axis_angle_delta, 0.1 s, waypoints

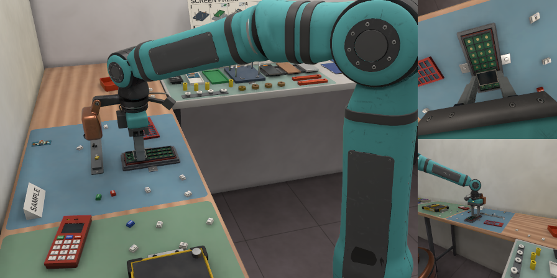R 599 -266 852, 0 0 -100, -44 90 0, 43. Camera 267 543 1372, 16 -86 -49, -98 -18 0

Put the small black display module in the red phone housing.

position: 0.0 0.0 0.0; gripper: 5.3
